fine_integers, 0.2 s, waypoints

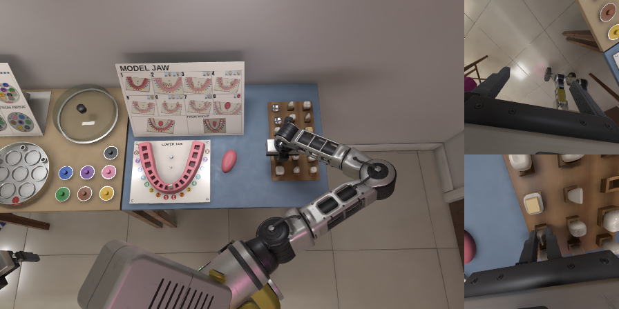R 270 -459 40, 0 0 -100, -60 -80 0, 15. L 414 375 259, 0 0 -100, 0 -100 0, 110. Base. Camera 60 -99 1207, 26 -19 -95, -61 -79 -1
26974,-45936,3953,-29791,9859,10,1532,41358,37524,25905,31415,0,0,11000,0,0,0

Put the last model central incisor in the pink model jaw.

26973,-45940,4357,-29793,9873,1,30,41357,37525,25906,31415,0,0,11000,-20,0,-1
